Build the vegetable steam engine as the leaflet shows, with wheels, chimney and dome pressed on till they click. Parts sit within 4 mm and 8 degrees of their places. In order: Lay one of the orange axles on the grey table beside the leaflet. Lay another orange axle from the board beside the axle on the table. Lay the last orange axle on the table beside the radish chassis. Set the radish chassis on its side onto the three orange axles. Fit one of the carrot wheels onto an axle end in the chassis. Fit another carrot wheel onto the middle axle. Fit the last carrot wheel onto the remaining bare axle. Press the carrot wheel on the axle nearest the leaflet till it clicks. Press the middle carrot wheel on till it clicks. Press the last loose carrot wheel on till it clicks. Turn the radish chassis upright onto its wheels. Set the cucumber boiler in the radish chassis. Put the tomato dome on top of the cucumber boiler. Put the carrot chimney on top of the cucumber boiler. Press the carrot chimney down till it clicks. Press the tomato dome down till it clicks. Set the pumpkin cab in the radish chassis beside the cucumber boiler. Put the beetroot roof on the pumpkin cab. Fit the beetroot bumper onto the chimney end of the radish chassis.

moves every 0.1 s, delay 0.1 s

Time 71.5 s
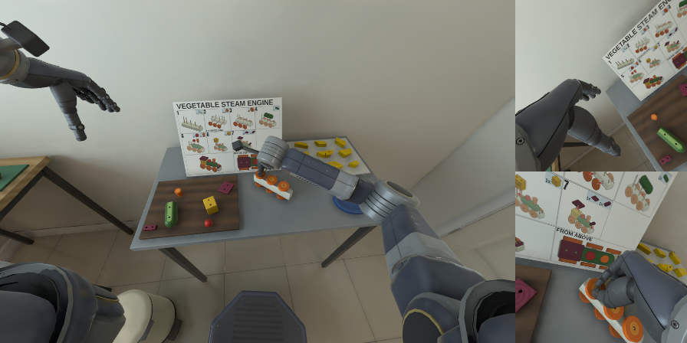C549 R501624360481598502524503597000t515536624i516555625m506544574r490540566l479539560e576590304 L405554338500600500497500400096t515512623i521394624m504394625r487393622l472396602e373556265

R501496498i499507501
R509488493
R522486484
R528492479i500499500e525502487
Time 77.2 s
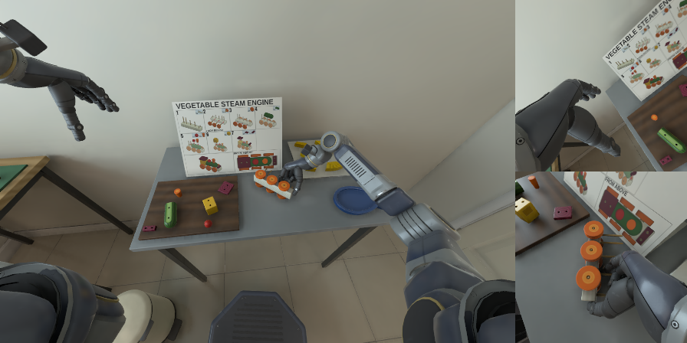C549 R527635347478582447436530571035t515511625i515578626m506544574r490540566l479539560e593596289 L405554337500600500497500400096t515512623i521394624m504394625r487393622l472396602e373556263

Ri500494500
Rt500501500i500498500
Rt500508499i501492498m500500499r500500499l500500499
Rt501519498i502483496m500500497r500500497l500500497
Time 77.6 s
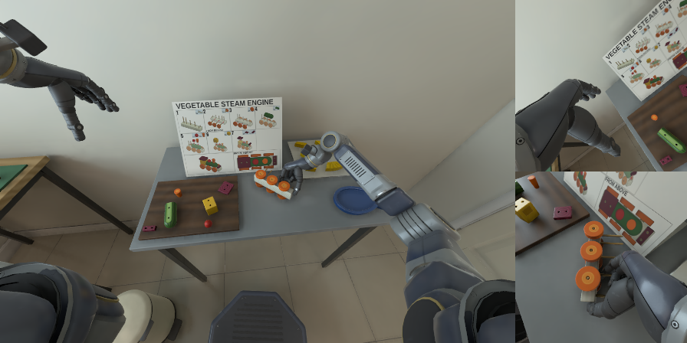C549 R527635347478582447436530571032t515511624i515573625m506543574r490540566l479539559e593596289 L405554337500600500497500400096t515512623i521394624m504394625r487393622l472396602e373556263

Rt502528495i503474492l501500497
Rt502529494m500500497r500500497
Rt502531493i504475492m500500497r500500497l501501497
Rt501531493i504476493m500500497
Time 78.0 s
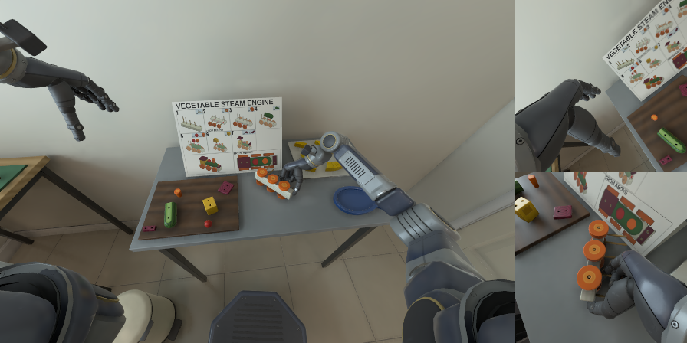C549 R527636347478582446436530571027t517514624i516568624m506544570r491540562l479539556e593596289 L405554337500600500497500400096t515512623i521394624m504394625r487393622l472396602e373556263

Rm500500497r499500497l500500498
Rm500500497r499500497l500500498
R500498499
Rm500500497r500501497l500501498
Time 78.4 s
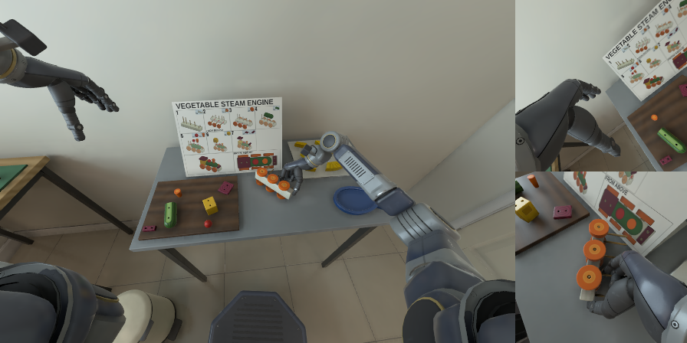C549 R527635347479582446437530571027t517514624i516568624m506544567r490540559l479540553e593596289 L405554337500600500497500400096t515512623i521394624m504394625r487393622l472396602e373556263

hold
Rm500500497
Rm500501498r500501499l500501499
R499495497505499497500
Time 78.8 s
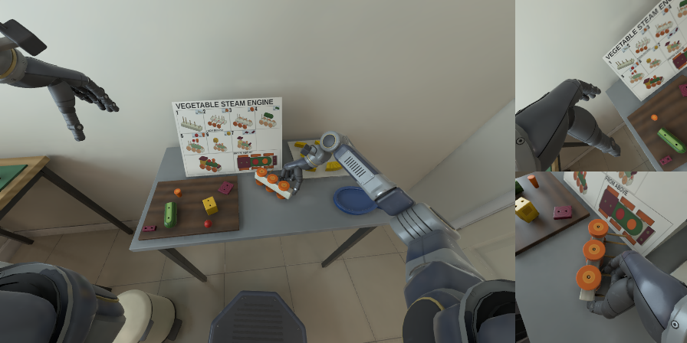C549 R527635347479582447437530571027t517514624i516568624m506545563r490541557l478541551e593596289 L405554337500600500497500400096t515512623i521394624m504394625r487393622l472396602e373556263

R497490495515499490500
R495487493521499486500t500528494i502479494m500500499r500501499
R494487493522499485500t500531493i502477493e512490496
R494489493523498485500r500501499e509489499
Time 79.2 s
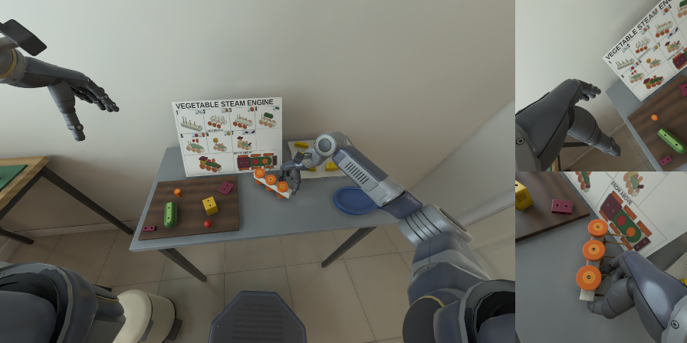C549 R525632346497595470440522577027t516514624i515568624m506545562r490542556l478542551e597593287 L405554337500600500497500400096t515512623i521394624m504394625r487393622l472396602e373556263

R494491493523498486500e507491499
R494493492522498486500
R494495492522498485500
R494497492522498485500
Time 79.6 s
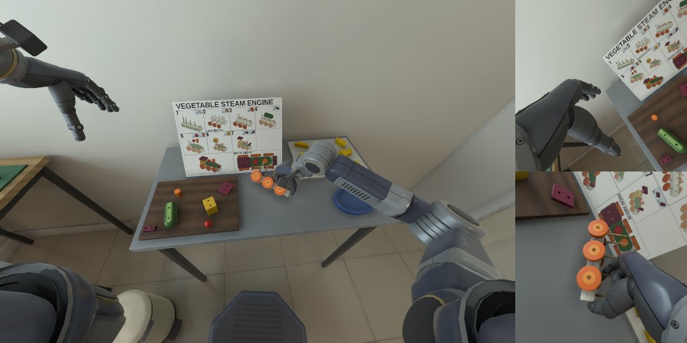C549 R523629344520598504442509581027t515514624i515568624m506545562r490543556l478542551e599589288 L405554337500600500497500400096t515512623i521394624m504394625r487393622l472396602e373556263

R494499492523498485500
R494500491523498485500
R494501492523498486500
R494504492523498485500e483503512
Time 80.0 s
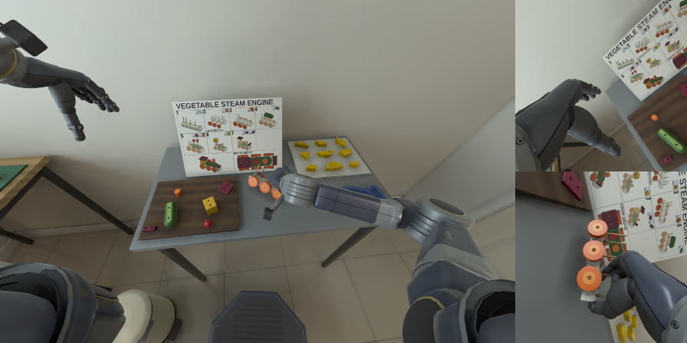C549 R521629342543581540439493579027t514514624i515568624m506545562r490543556l478542551e594591291 L405554337500600500497500400096t515512623i521394624m504394625r487393622l472396602e373556263

R494507491522498485500e479503514
R494508492522498486500e478506512
R495510492521499487500e477509510
R497508493516499490500
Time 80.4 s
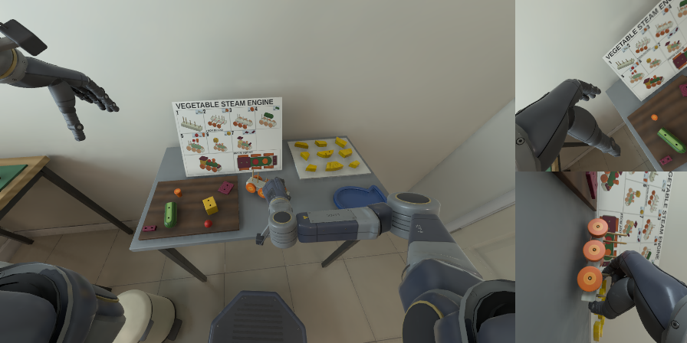C549 R519632339555557560435484575027t513514624i515568624m506545562r490543556l478542551e585593296 L405554337500600500497500400096t515512623i521394624m504394625r487393622l472396602e373556263

R499503497t504530493
R501500499
hold
hold
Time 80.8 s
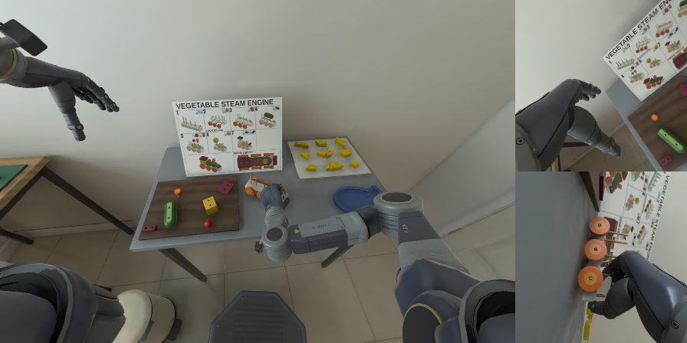C549 R519633339557551564434482573026t514514624i515567624m506544562r490543556l478542551e583594297 L405554337500600500497500400096t515512623i521394624m504394625r487393622l472396602e373556263

hold
Rt503523496i503483496
Rt501508499i501494499
Rt500499500i500501500
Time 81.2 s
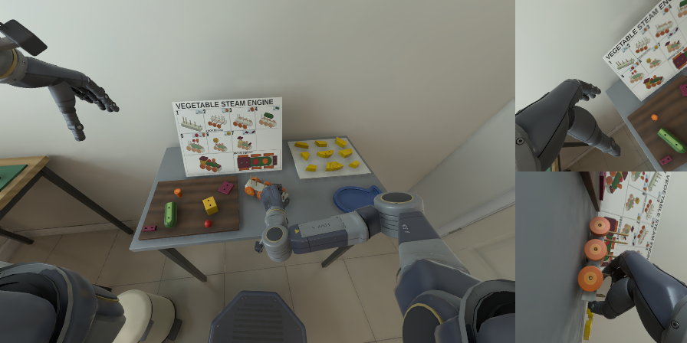C549 R519633339557551564434482573028t514513624i516569624m506544562r490543556l478542551e583594297 L405554337500600500497500400096t515512623i521394624m504394625r487393622l472396602e373556263

Rt500498500i499502500
Rt500497500i499502500
Rt500497500i500503500
Rt501491500i500515501m500498504r500500503l500500503
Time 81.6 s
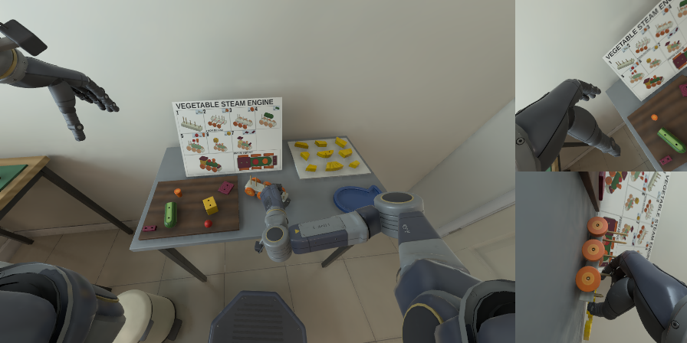C549 R519633339557551564434482573034t514509624i515573624m506544562r490543556l478542551e583594297 L405554337500600500497500400096t515512623i521394624m504394625r487393622l472396602e373556263

Rt500494500i500517501m500499508r500499504l500499503
Rt501498500i500512501r500498507l501498506
Rm500501511r500499504l500499503
R500499498m500501510r499501503l500500503
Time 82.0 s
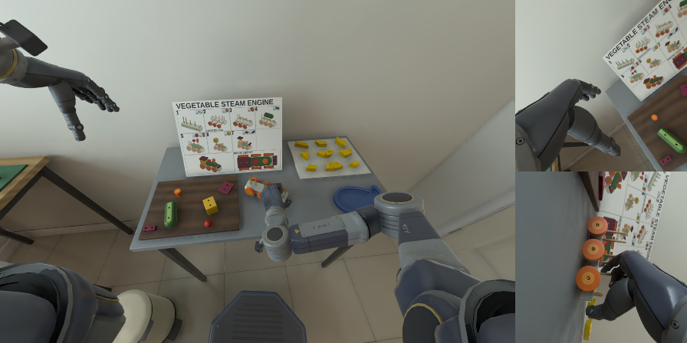C549 R519633339557551564434482573045t515505624i515588626m506543571r490541562l478540556e583594297 L405554337500600500497500400096t515512623i521394624m504394625r487393622l472396602e373556263

R495495492t500501500i500499500m500501508r500500502l500500502
R489490485500499500500m500501501r500500502
R479486481496492502500m500500497
R470484479491484505500m500500496r500499501l501500501
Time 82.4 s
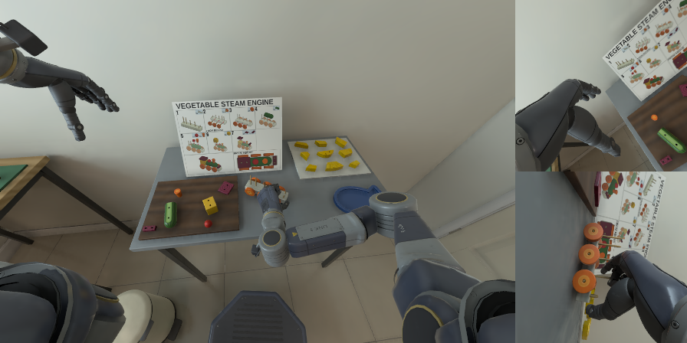C549 R513630334553554566431483570044t515506624i515587626m506544577r490541564l478540558e580595298 L405554337500600500497500400096t515512623i521394624m504394625r487393622l472396602e373556263

R464485481489481506500r500499501e498490506
R459488484489482505500r500499501e491491509
R455490486490483504500l500499501e484494510
R453491488490484503500r500500501e480495511
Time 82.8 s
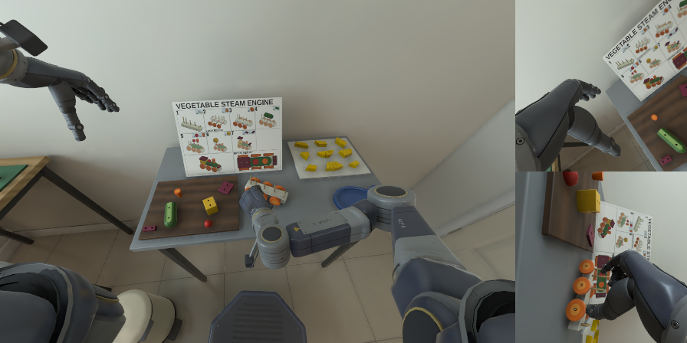C549 R494625327531568567415487551044t515506624i515587626m506544575r490540565l479539559e576592302 L405554337500600500497500400096t515512623i521394624m504394625r487393622l472396602e373556263

R453492489490485503500e477495511
R453493489491485503500e475494510
R453494490491486502500e474493510
R453494490491486501500e471492509
